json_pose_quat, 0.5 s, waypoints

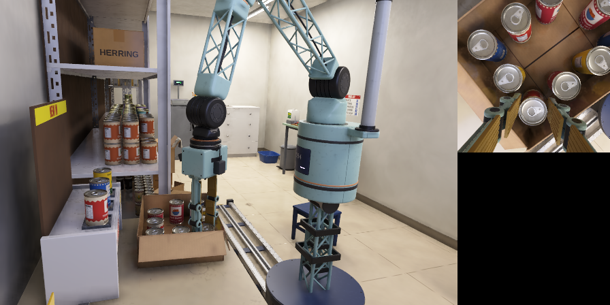R 675 371 835, 0 0 -100, -76 -65 0, 51. Base. Camera 869 1215 1244, -29 -93 -21, -96 29 4
{"arm": {"position": [0.675, 0.371, 0.835], "rotation": [0.002, 0.909, -0.417, 0.000], "gripper": 0.051}, "base": [0.000, 0.000, 0.000]}

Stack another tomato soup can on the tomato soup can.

{"arm": {"position": [0.711, 0.379, 0.974], "rotation": [0.000, 0.881, -0.474, 0.000], "gripper": 0.042}}
